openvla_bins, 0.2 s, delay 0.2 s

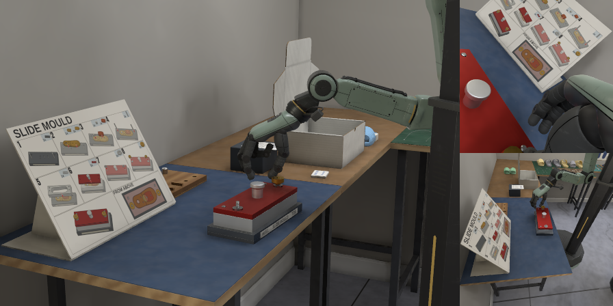R 86 51 1681, -7 97 24, -99 -9 5, 32, tips 18 37 146, 31 88 150, 8 88 150, -13 48 80. Base. Camera 545, 0 -97 -24

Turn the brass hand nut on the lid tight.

124 131 115 128 128 128 110 130 125 128 128 128 128 128 128 128 128 128 128 128 128 128
